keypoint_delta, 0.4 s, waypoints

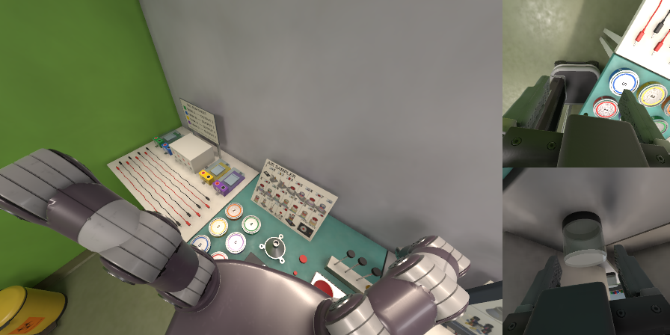R 667 888 70, 26 79 -55, 90 1 43, 72. L -425 660 202, -1 100 0, 43 0 90, 94. Base. Camera 1728, 0 73 68, 100 0 0

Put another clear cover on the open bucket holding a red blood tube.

R499510500501501500501500500 L500500501 B500500500
